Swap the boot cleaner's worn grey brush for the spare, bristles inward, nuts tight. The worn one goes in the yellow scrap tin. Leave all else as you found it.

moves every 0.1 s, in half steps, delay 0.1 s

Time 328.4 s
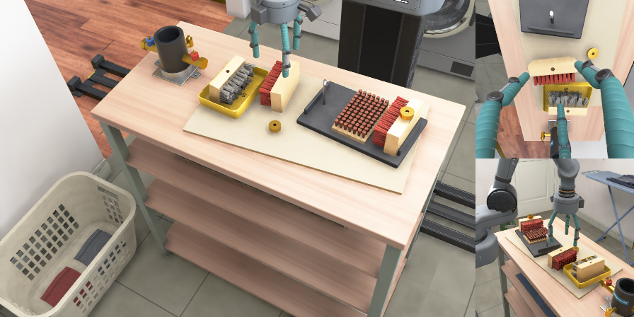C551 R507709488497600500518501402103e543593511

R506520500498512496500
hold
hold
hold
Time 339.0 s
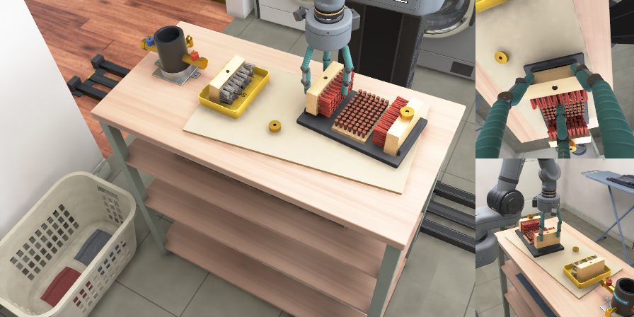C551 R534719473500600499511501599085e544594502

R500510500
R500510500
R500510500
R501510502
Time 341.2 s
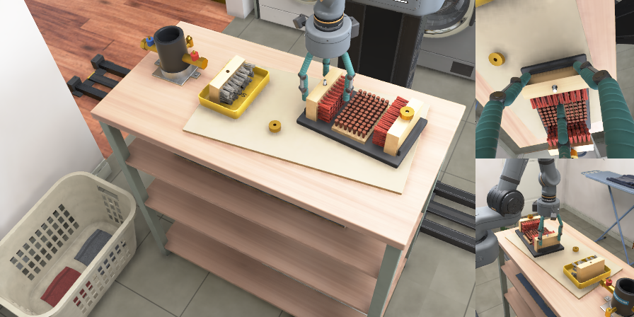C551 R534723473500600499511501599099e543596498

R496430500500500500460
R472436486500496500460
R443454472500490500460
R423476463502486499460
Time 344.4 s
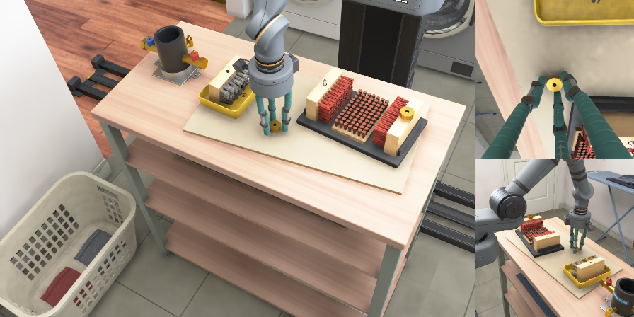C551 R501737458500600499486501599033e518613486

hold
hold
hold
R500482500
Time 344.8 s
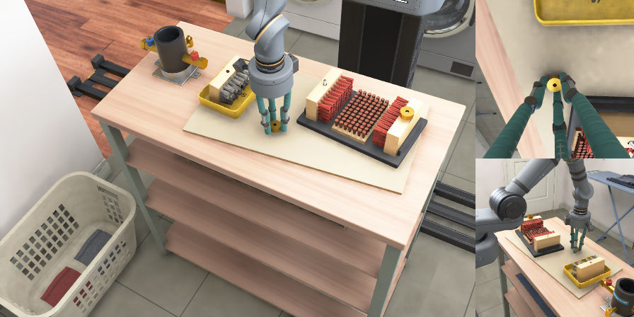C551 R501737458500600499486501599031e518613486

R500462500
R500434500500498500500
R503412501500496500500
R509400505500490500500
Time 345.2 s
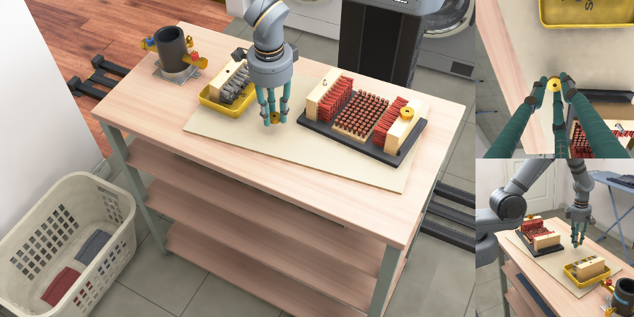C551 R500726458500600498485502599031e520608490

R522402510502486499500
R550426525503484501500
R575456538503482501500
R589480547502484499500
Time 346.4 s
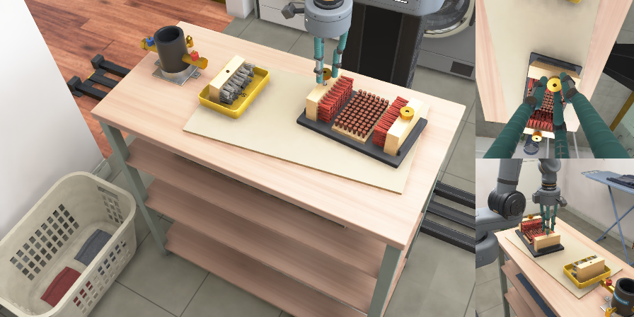C551 R533710474499600499462500593031e545592512

hold
hold
R500504500
R500506500
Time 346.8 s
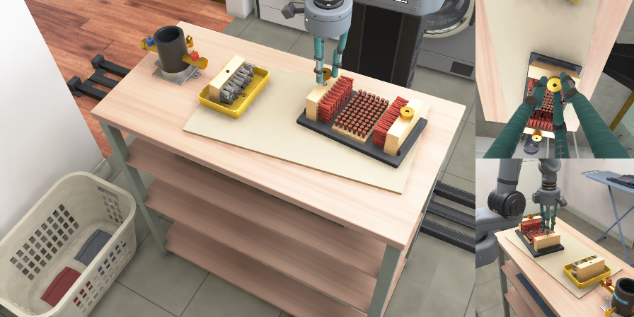C551 R533710474499600499462500593031e545592512

R500508500
R500510500
R500512500
R500512500
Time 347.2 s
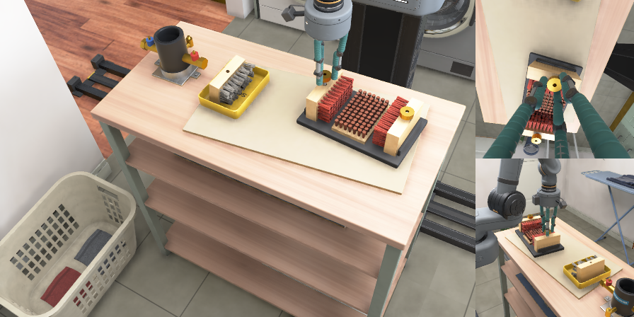C551 R533713474499600499463501593031e544592510

R500496500
hold
hold
hold
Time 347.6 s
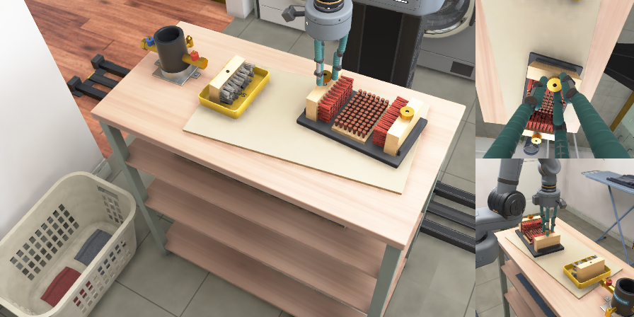C551 R533712474499600499463500593031e544592510

hold
hold
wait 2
R500502500
R500504500
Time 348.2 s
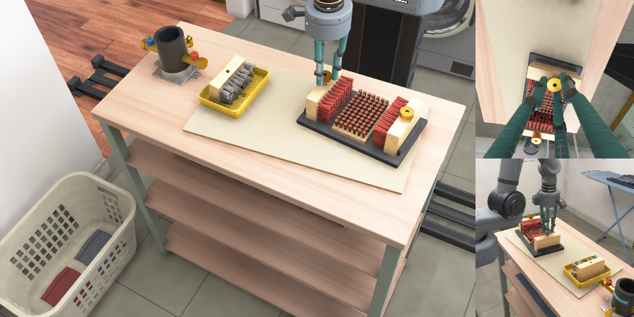C551 R533712474499600499462500593031e544592510

R500504500
hold
R501502502
R501504502
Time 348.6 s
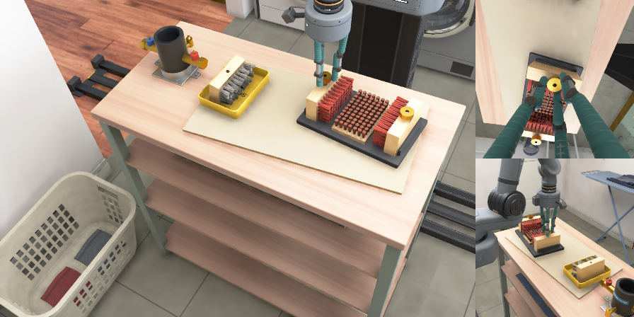C551 R533713474499600499462500593031e544593509

R500504500
hold
R498502501
hold
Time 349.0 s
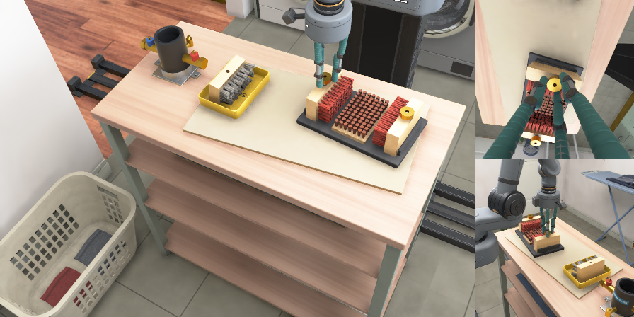C551 R533714474499600499462500593031e544593508

R500504500
hold
R498504501
hold
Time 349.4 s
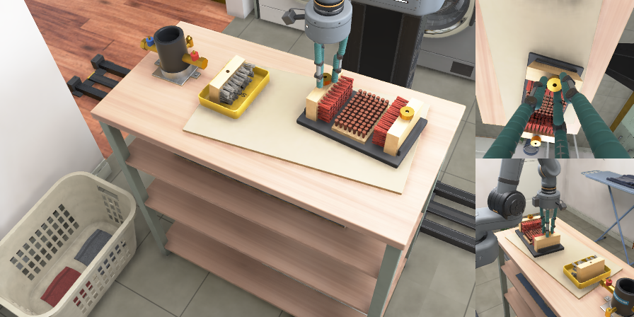C551 R533714474499600499462501593031e544593508

R500504500
hold
R498502501
R497502499
hold
R496502502
R497504503
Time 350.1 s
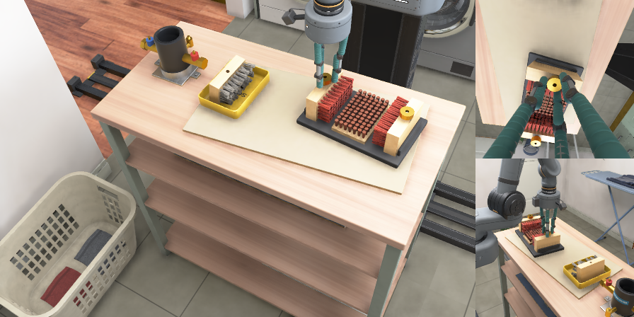C551 R533714474499600499462501593031e543593508

R499502503
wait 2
R502504504
R503504501
hold
R502502499
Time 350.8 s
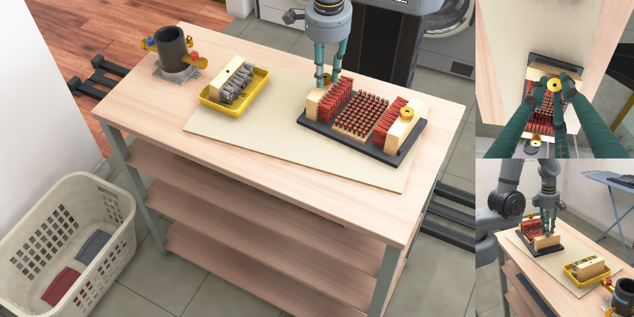C551 R533714474499600499462501593031e544593508

hold
R501502497
R500502496
R498504496
hold
R496502495
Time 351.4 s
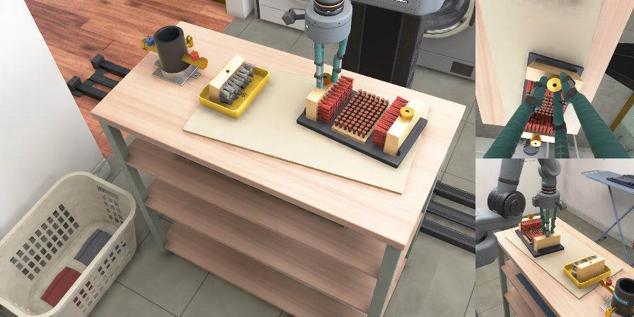C551 R533714474499600499463501593031e543593508

hold
R495502498
R493502499
R493504499
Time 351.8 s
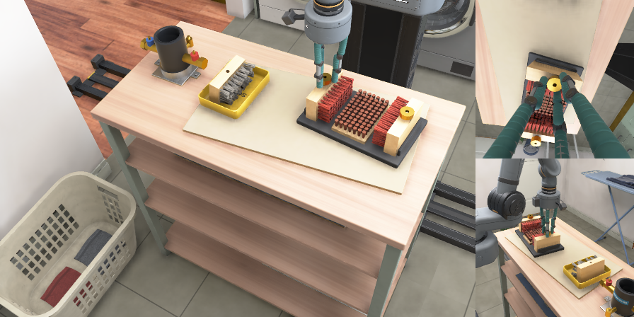C551 R533714474500600499463500593031e543593508

R492504501
R494502502
hold
R499504503
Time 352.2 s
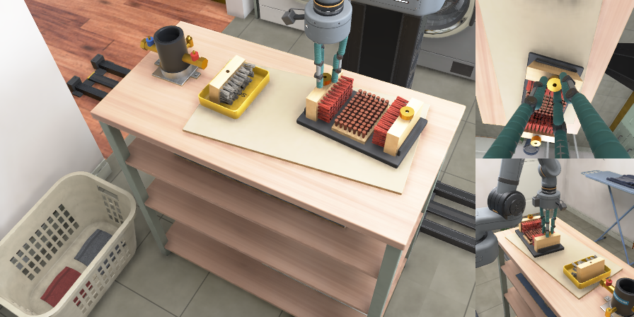C551 R533714474500600499463501593031e543593508

hold
R501502502
R503502501
R503504501
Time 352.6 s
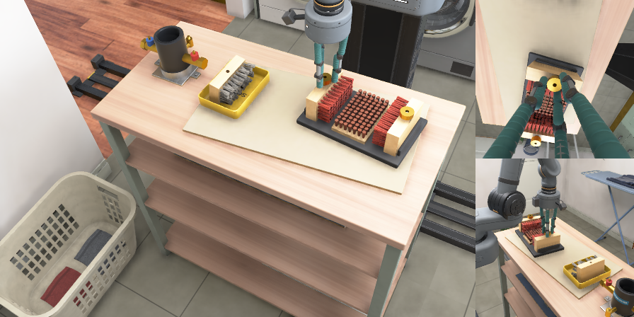C551 R533714474499600499463501593031e543593508

hold
R502502499
hold
R505502502
hold
R506504500
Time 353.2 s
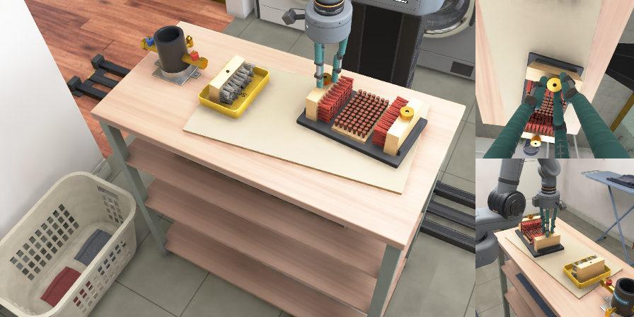C551 R533714474499600499462501593031e544593508

R509504501
R512502502
R509502501
R504502500502500499500
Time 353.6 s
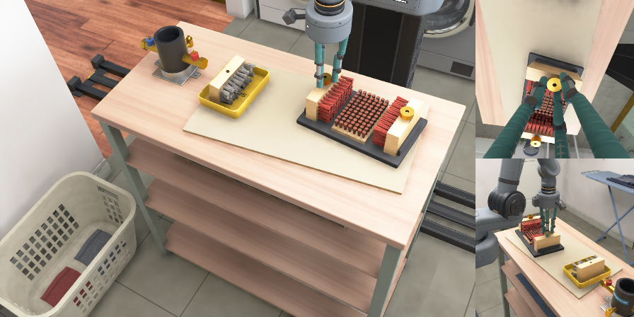C551 R533714474499600499462500593031e544593508

R503502501
hold
R500500500
R498496501
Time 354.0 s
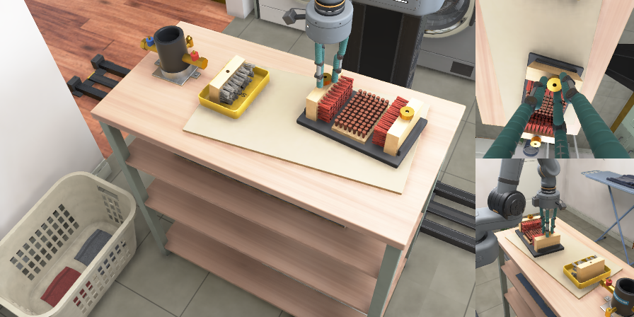C551 R533714474499600499462500593031e544593508

hold
R498498501
R498500501
R498504501
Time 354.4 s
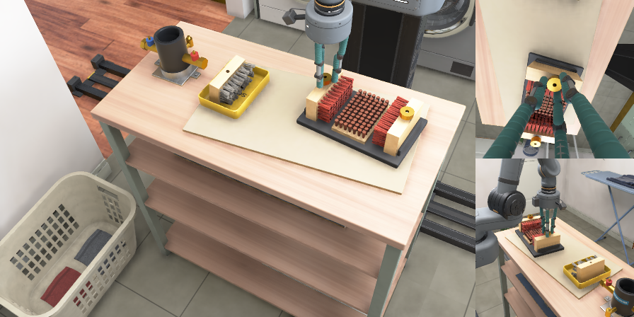C551 R533714474499600500462500593031e544593508

R498506501
hold
hold
R498504496
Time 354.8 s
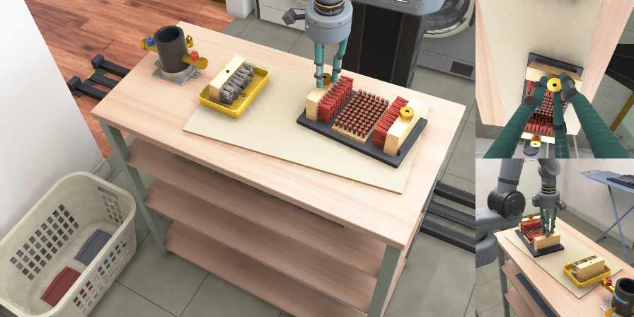C551 R533714474499600500462500593031e544593508

R499504492
R496504491
R493504490
R493502488
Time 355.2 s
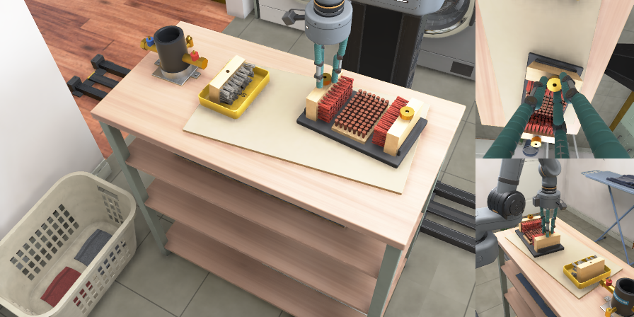C551 R533714474499600501463499593031e543593507

hold
R496502491
R498502494498498501500
R498502496
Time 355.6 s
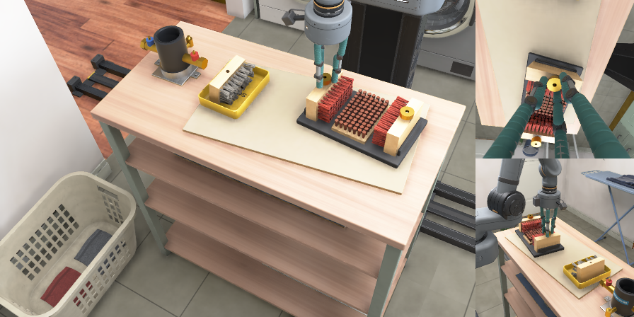C551 R533714474500600501463499593031e543593507

R501500497500500500500
R502496499
hold
hold
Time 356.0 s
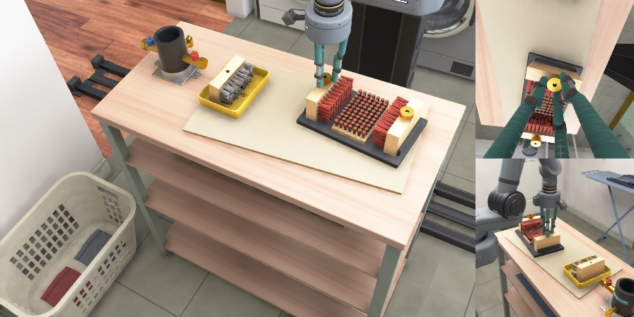C551 R533714474500600501462499593031e544593507

R500502500
R500504500
hold
R501502502
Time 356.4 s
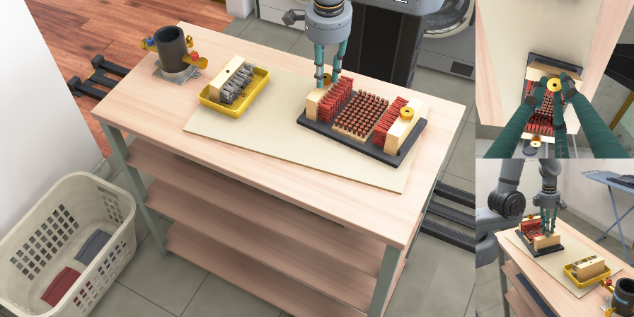C551 R533714474500600501462499593031e543593507

R501504502
hold
hold
R500502500
R498504501
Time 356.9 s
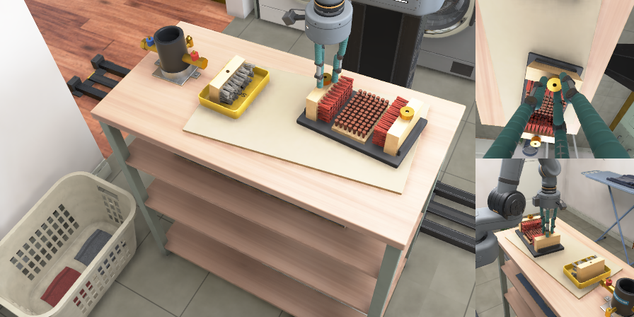C551 R533714474499600500462499593031e544593507

R497504503
R497502503
R496502502
R495502504
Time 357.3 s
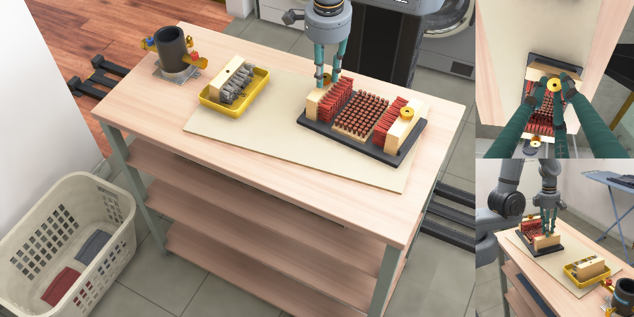C551 R533714474500600500462500593031e543593507

R494504507
hold
R493502509
hold
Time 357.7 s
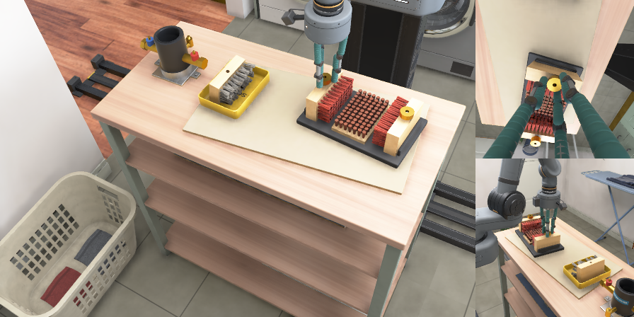C551 R533714474500600500462500593031e543593508

R495498509
R496496506
R498496505
R498500505
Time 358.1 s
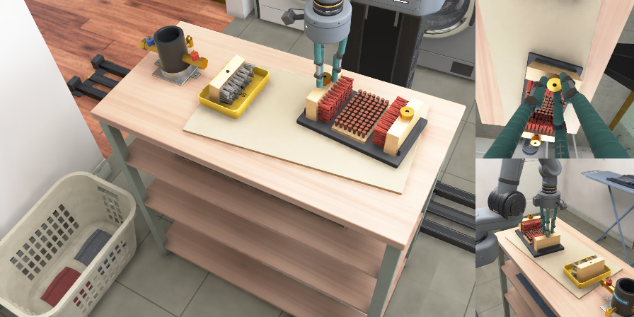C551 R533714474500600500462500593031e543593508

R498504505
hold
R498504505
hold
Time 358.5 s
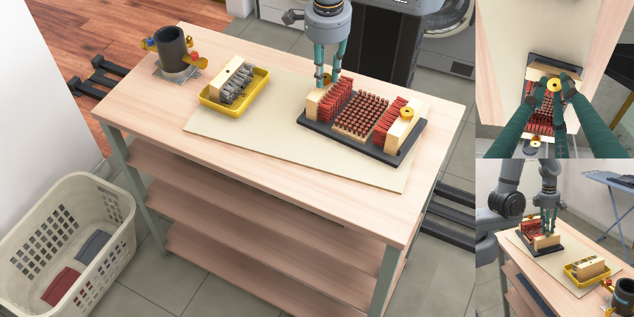C551 R533714474500600500462500593031e543593508

R500504504
R499504503
R501504502
hold
R500502500
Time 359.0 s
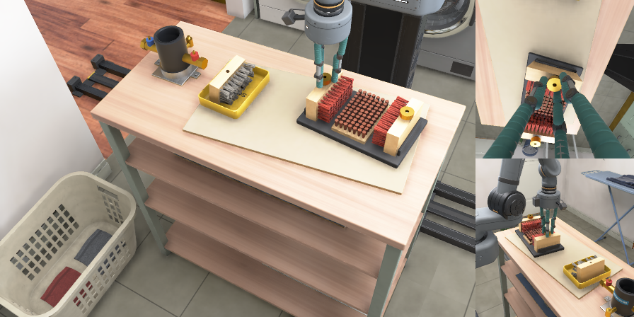C551 R533714474499600500462499593031e543593507

R501504502
R502504504
R502502504
R502502506
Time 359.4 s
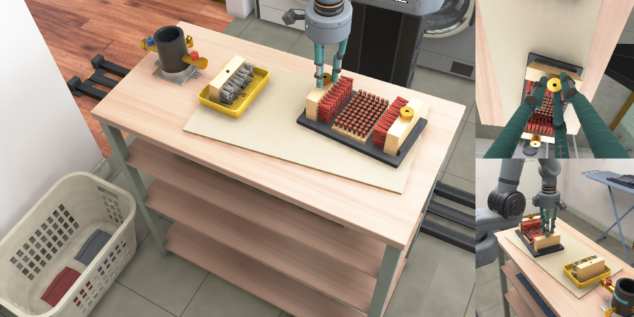C551 R533714474499600500462500593031e543593508

R505502507
R506504508
R507504510
R509502511
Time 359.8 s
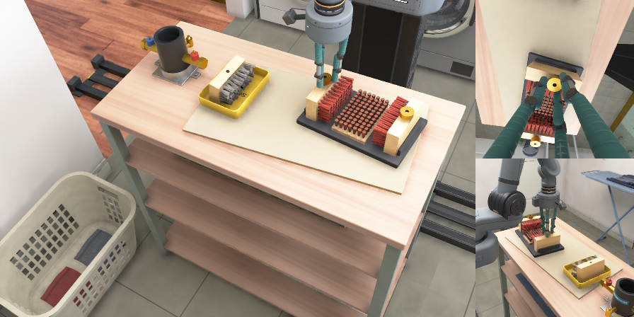C551 R533714474499600500462500593031e544593508

R508502509
R508500508
R505496507
R502496504
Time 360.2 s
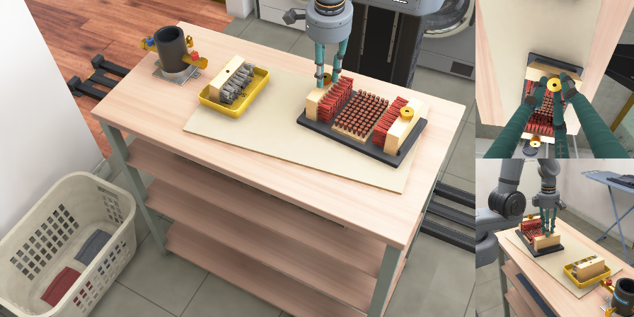C551 R533714474499600500462500593031e544593508

hold
R502502504
R502504504
R502504504
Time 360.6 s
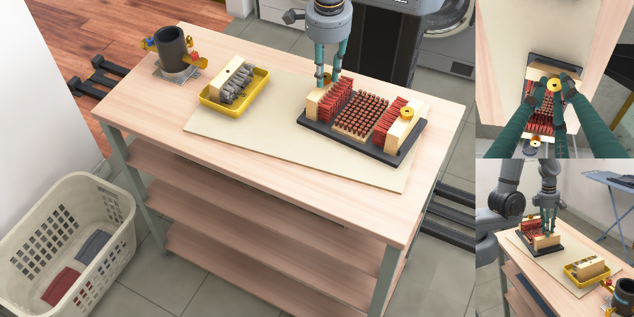C551 R533714474499600500462499593031e544593508

R502504504
hold
hold
R501504502
hold
